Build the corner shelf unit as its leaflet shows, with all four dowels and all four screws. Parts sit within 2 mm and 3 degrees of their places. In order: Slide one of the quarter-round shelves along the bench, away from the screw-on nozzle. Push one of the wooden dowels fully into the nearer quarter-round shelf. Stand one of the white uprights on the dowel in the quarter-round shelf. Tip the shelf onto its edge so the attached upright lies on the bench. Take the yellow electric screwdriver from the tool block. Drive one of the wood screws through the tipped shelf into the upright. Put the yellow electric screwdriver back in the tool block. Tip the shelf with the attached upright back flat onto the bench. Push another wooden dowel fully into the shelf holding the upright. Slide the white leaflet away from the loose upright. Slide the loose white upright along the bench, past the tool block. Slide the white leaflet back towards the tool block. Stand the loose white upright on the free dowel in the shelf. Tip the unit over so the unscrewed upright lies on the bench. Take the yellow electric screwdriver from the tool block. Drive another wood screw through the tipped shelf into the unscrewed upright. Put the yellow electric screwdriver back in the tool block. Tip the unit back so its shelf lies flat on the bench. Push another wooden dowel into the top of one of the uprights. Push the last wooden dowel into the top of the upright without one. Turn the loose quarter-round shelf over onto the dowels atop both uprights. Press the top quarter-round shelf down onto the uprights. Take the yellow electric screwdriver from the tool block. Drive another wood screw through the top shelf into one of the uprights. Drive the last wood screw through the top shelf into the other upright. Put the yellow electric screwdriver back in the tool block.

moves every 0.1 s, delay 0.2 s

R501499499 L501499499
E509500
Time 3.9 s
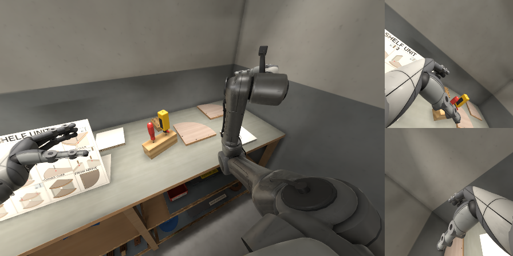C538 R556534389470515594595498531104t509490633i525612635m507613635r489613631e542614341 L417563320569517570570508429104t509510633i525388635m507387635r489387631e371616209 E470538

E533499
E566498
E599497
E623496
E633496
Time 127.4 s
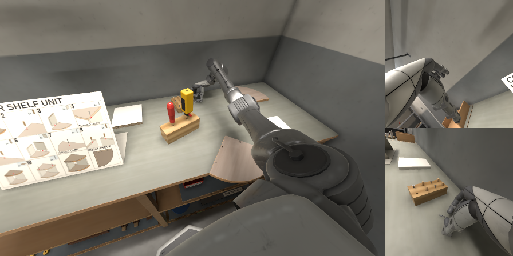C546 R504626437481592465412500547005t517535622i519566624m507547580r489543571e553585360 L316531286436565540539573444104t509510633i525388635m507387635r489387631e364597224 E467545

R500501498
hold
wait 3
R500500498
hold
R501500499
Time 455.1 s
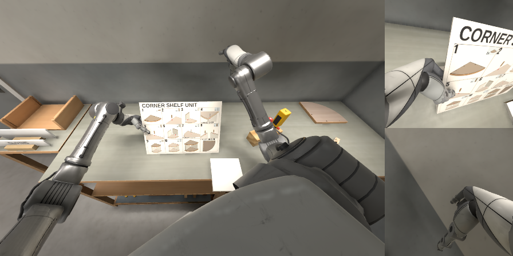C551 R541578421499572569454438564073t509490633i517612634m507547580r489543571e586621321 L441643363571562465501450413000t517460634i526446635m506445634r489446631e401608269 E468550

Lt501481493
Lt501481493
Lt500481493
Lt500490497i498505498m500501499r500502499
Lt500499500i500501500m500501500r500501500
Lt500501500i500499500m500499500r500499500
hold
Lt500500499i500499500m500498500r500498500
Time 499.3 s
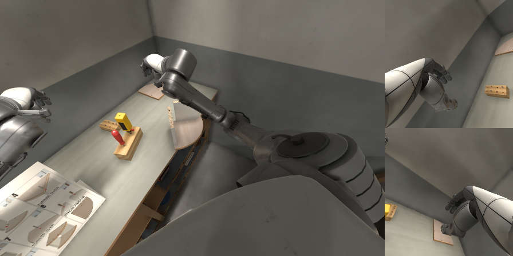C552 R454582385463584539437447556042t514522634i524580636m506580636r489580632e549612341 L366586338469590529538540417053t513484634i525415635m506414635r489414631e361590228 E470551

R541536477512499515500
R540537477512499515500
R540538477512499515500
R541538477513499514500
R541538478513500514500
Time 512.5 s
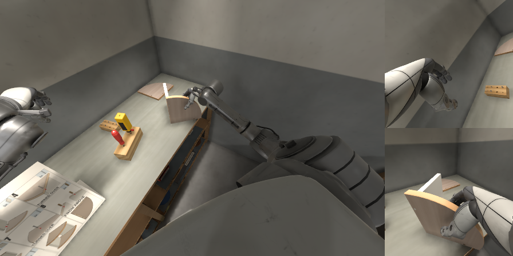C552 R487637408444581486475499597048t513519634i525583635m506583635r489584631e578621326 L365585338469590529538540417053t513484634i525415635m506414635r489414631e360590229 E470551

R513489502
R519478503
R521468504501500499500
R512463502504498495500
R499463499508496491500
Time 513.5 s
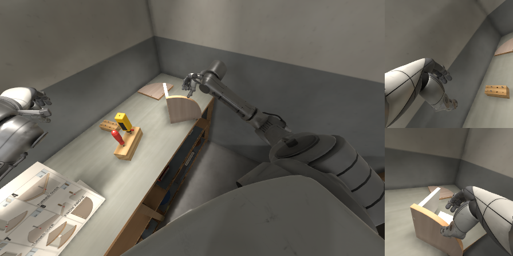C552 R489614409460591498467487593048t513519634i525583635m506583635r489584631e583610335 L365585338469590529538540417053t513484634i525415635m506414635r489414631e360590228 E470551

R483470491515495490500
R483469490515496490500
R484469489515497490500
R485467488515497490500
R486467488515497491500
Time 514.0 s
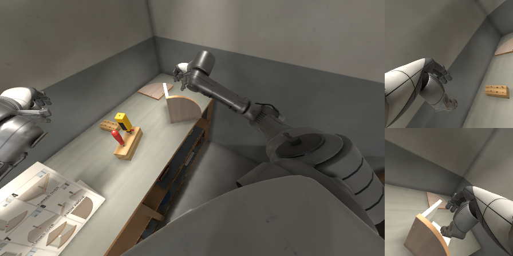C552 R480597405479595524454469583048t513519634i525583635m506583635r489584631e575601345 L366585338468590529538540417053t513484634i525415635m506414635r489414631e360590228 E470551

R489472490513498493500
R492479492509498495500
R496488495505499497500
hold
hold
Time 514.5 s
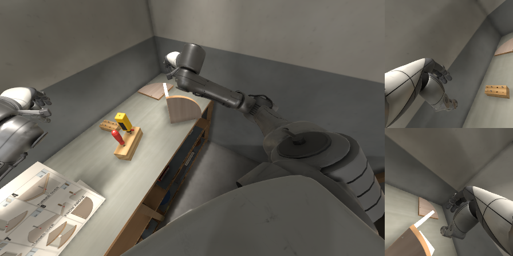C552 R475585402489590542447459574048t513519634i525583635m506583635r489584631e570596350 L366585338469590529538540417053t513484634i525415635m506414635r489414631e360590229 E470551

hold
hold
E502499
E518494
E548486
E580478
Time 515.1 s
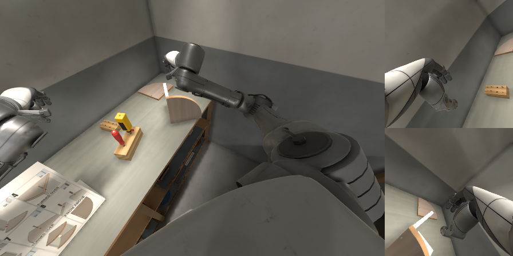C552 R475585402489590542447459574048t513519634i525583635m506583635r489584631e569595350 L366585338469590530538540417053t513484634i525415635m506414635r489414631e360590229 E470551

E603472
E607470
E591475
E558484
hold
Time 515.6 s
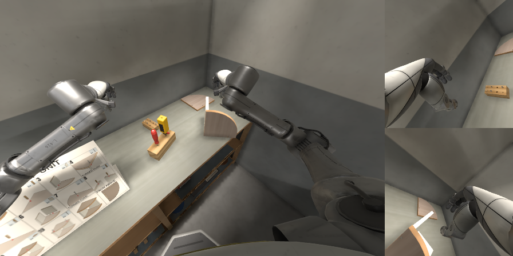C546 R541587397506590543479459589048t513519634i525583635m506583635r489584631e609597314 L416587380482590539504540409053t513484634i525415635m506414635r489414631e369592281 E493545

hold
hold
hold
hold
hold
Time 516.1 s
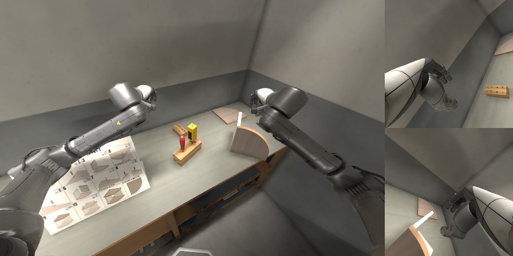C542 R574588385515590541498459591048t513519634i525583635m506583635r489584631e623598289 L447588393490590542485540410053t513484634i525415635m506414635r489414631e382593305 E504542

L504500498499506501500t500502500i500498500m500498500r500498500
L509501498498512502500t499505500i500494500m500495500r500495500
L512501498498516503500t499508500i500491500m500492500r500492500
L514501498497518503500i500493500r500493500
L515501498497519504500
L515501498497519503500
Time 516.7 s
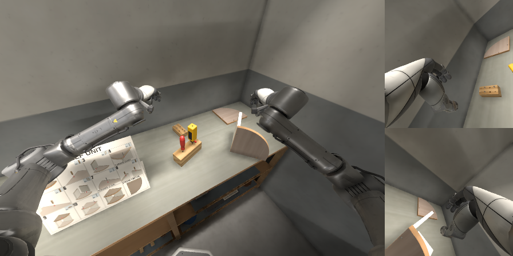C542 R574588385515590541498459591048t513519634i525583635m506583635r489584631e623598289 L452589393495591541468537413065t512490634i525408635m506408635r488408631e380591305 E504542

L515502498497519503500
L515502498497519503500
L515501498497519503500
L515501498497519503500
L515501498497519503500
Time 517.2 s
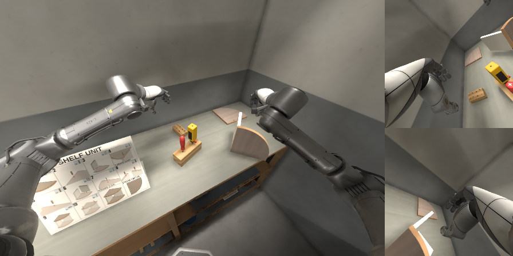C542 R574588385515590541498459591048t513519634i525583635m506583635r489584631e623598289 L460591392502593536437529428070t512492634i525406635m506406635r488405631e378584306 E504542

L516502498497519503500
L516502499497519503500
L515501499497519504500
L515501498497518504500
L516501498496518503500
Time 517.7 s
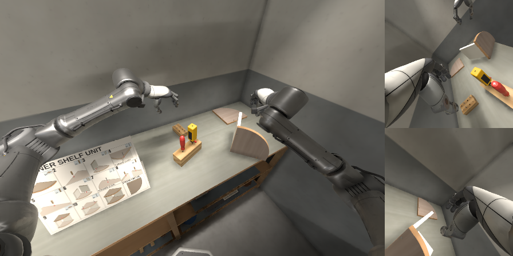C542 R574588385515590541498459591048t513519634i525583635m506583635r489584631e623598289 L469593392507595529414521453070t512492634i525406635m506406635r488405631e379576311 E504542

L516501498496519503500
L515501498497519503500
L515502498497519504500
L515502499497518504500
L516501498497518504500
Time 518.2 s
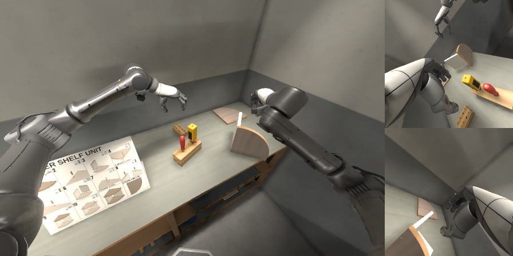C542 R574588384515590541498459591048t513519634i525583635m506583635r489584631e623598289 L477594391509597520402513484070t512492634i525406635m506406635r488405631e386570319 E504542

L516501498497518503500
L516502498497518504500
L516502499497519504500
L516501499497519504500
L516502498497518504500
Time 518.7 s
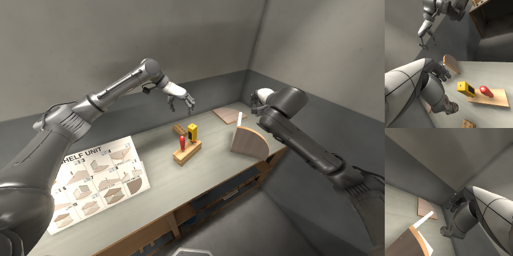C542 R574588384515590541498459591048t513519634i525583635m506583635r489584631e623598289 L485596390508599512402506518070t512492634i525406635m506406635r488405631e400567327 E504542

L516503498497518504500
L515503498497518504500
L515506498497518504500
L515512498497518504500
L512523498498514503500
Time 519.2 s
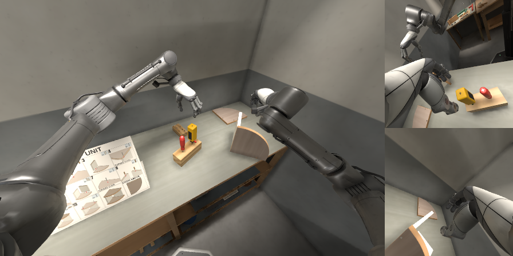C542 R574588384515590541498459591048t513519634i525583635m506583635r489584631e623598289 L495598390503600503416501553070t512492634i525406635m506406635r488405631e423562336 E504542

L507532498499509502500
L502532498
L499524498
L498512499
hold
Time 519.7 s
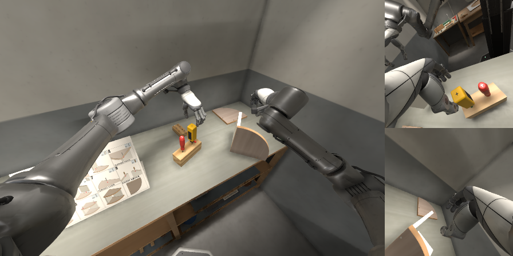C542 R574588384515590541498459591048t513519634i525583635m506583635r489584631e623598289 L498612389500600500425501566070t512492634i525406635m506406635r488405631e433566337 E504542

hold
hold
L499507498500498500500
L498517498501497500500
L498529498e502512498
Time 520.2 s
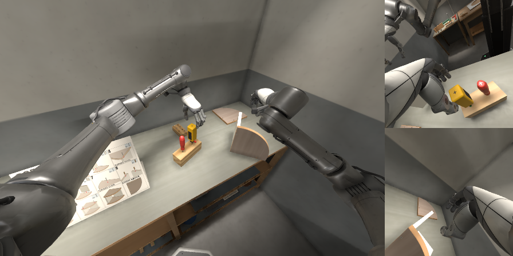C542 R574588384515590541498459591048t513519634i525583635m506583635r489584631e623598289 L498614390500600500424500565070t512492634i525406635m506406635r488405631e433568337 E504542

L498536499501499500500
L499540499500499500500
L500539498
L499532498
L499522498
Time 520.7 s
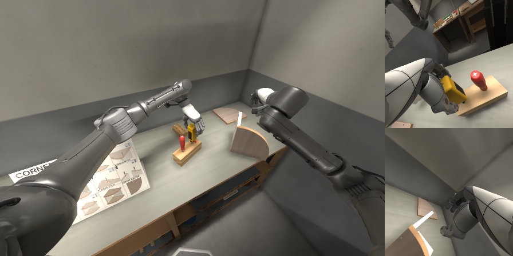C542 R574587384515590541498459591048t513519634i525583635m506583635r489584631e623598289 L498631390500600500422500563070t512492634i525406635m506406635r488405631e434575335 E504542

L499510498
L499502498
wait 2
Lt501496500i500504500m500503500r500504500
Lt501494500i500505500m500505500r500505500
Li500505500r500505500
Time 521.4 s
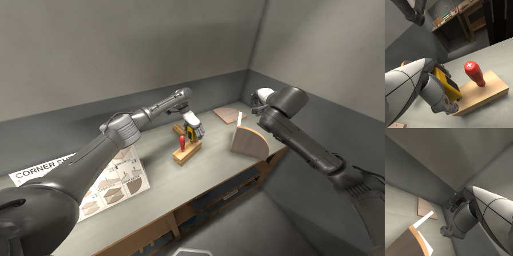C542 R574587384515590541498459591048t513519634i525583635m506583635r489584631e623598289 L498640390500600501422500563069t512491634i525406635m506406635r488406631e436580334 E504542

Lt501495500i500505500m500505500r500505500
Lt501496500i500505500m500505500r500505500
Li500505500r500505500
Lt501496500i500505500m500505500r500505500
Li500505500m501505500r500505500
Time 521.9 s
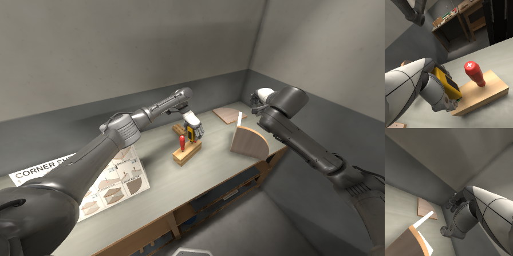C542 R574587384515590541498459591048t513519634i525583635m506583635r489584631e623598289 L498640390500600501422500563054t513484634i525414635m506414635r489413631e436580334 E504542

Lt501496500i500505500r500505500
Lt501496500i500505500m500504500r500505500
Li500505500m500504500r500505500
Lt501496500i500505500m500504500r500505500
L499499498t500502500i500501500m500504500r500505500
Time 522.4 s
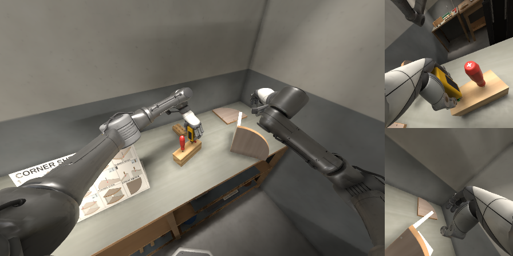C542 R574587384515590541498459591048t513519634i525583635m506583635r489584631e623598289 L498640390500600501422500563042t514479634i525422635m507420635r489421631e436580334 E504542

Lm500505500r500505500
Lt501482497i499511498m500504499
Lt504461488i498521494m500509497
Lt506449478i497529489m499513495r500507498
Lt506452478r500508497
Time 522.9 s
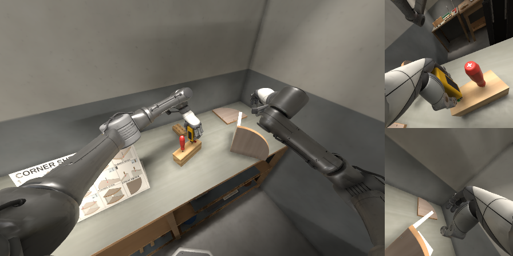C542 R574587384515590541498459591048t513519634i525583635m506583635r489584631e623598289 L498640390500600500422500563037t514478634i525424636m507424635r489427631e436580334 E504542

Lt506451478i497531488m499516494r500509497
Lt506452478r500507498
Lt506452478
Lt506451477
Lt506451477m499517494
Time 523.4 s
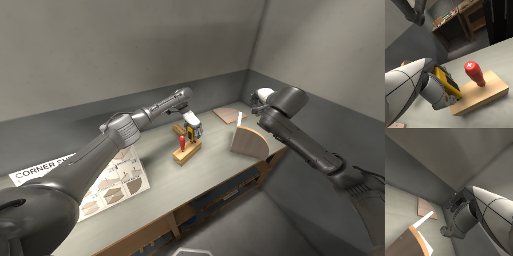C542 R574587384515590541498459591048t513519634i525583635m506583635r489584631e623598289 L498640390500600501422500563035t514476634i527425635m507424635r488429631e436580334 E504542

L498495498t506451478
L499488498t506451478
L499477498t506451478r501505499
L499467497t506451477i495531488
L498461497t506451477e496480505
L499459498t506451477r501505499
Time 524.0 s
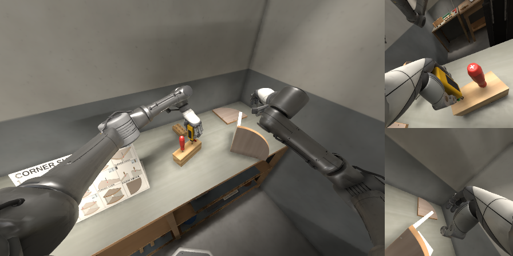C542 R574587384515590541498459591048t513519634i525583635m506583635r489584631e623598289 L498634389500600501422500563035t514476634i527425635m507423635r488431631e434577334 E504542

L499459499t506451478
L500461498t506451478
L499466498t506451478
L499474498t506451478
L499484498t506451478
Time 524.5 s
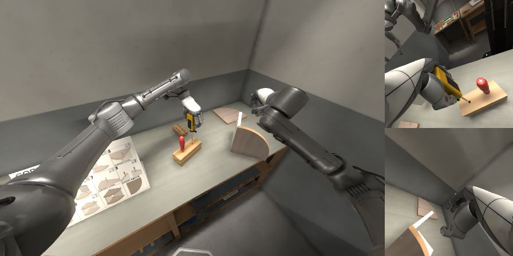C542 R574588384515590541498459591048t513519634i525583635m506583635r489584631e623598289 L498616389500600501422500563035t514476634i527425635m507423635r489431631e431569336 E504542

Lt506451478
L499497499t506451478
Lt506451478
Lt506451478
L497498500500497500500t506451478
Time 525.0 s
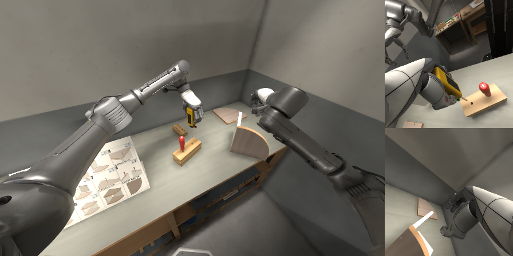C542 R574588384515590541498459591048t513519634i525583635m506583635r489584631e623598289 L498609389500600501422500563035t514476634i527425635m507423635r489431631e431566337 E504542

L494497505500491499500t506451478i494532488
L491496510500486499500t506451478
L489496512500483499500t506451478
L489496513500482499500t506451478i501532488r502502500e489499498
L490496514501482499500t506451477r502501500e490498499
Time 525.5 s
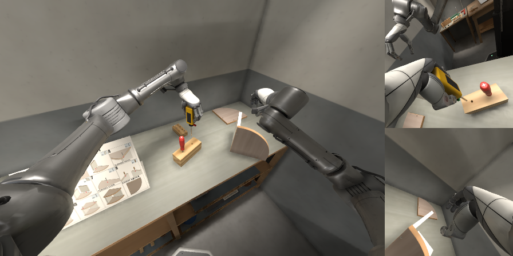C542 R574588384515590541498459591048t513519634i525583635m506583635r489584631e623598289 L496608393501600500414500550035t514475634i520424635m506424635r487432631e427566336 E504542

L490495514501482500500t506451478e490497498
L490496513500482500500t505451477r501501500
L489496513500481499500t505451477r500502499
L489496514500481499500t505451477
L489496513501482499500t505451478m499518493
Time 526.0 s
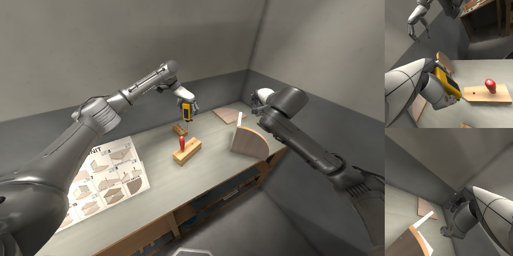C542 R574588384515590541498459591048t513519634i525583635m506583635r489584631e623598289 L491607400501600500403501522035t514476634i527425636m507423635r489431631e421565335 E504542

L490496513501482499500t505451478r501504499
L490495513500482499500t505451477
L490495514500482500500t505451477
L490496514501482500500t506451477r500503499
L490496513501481499500t506451477r500502499
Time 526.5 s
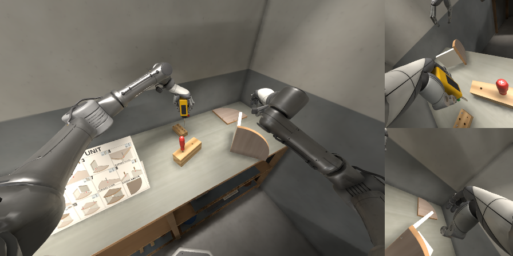C542 R574588384515590541498459591048t513519634i525583635m506583635r489584631e623598289 L486606408502600500401502488035t514476634i527425636m508423635r489432631e415566333 E504542

L490495513500481499500t506451477
L490496513500482499500t506451477r500503499e498496500
L490496513501482500500t506451478r500505499
L490495513501482500500t506451478
L491496513500482500500t506451477r501502499
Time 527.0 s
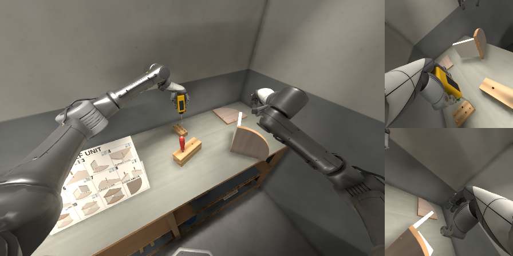C542 R574588384515590541498459591048t513519634i525583635m506583635r489584631e623598289 L481605417503600501411503455035t514475634i527425636m508423635r489431631e411566332 E504542

L491496514500482499500t506451477i495532487r501497501
L491496513501482499500t506451477
L490496513501481500500t506451478r500501500
L490496513500481500500t506451478
L491497513500482500500t506451478r500501499
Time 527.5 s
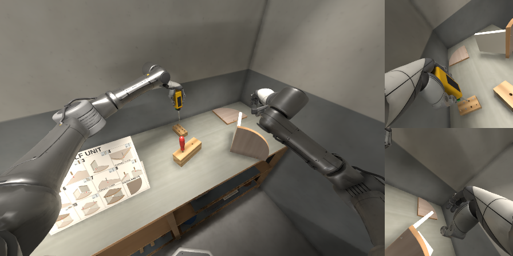C542 R574588384515590541498459591048t513519634i525583635m506583635r489584631e623598289 L476604425503600502431503428035t514476634i529425636m508423635r489431631e410566332 E504542

L491502513500482500500t506451477r500499500
L491509513501482500500t507451477r500499500
L492519510501486500500t507451477i492532487r500503499
L495530505500492500500t508451477i492531487r500505498
L497533502500496500500t508451477e510515500
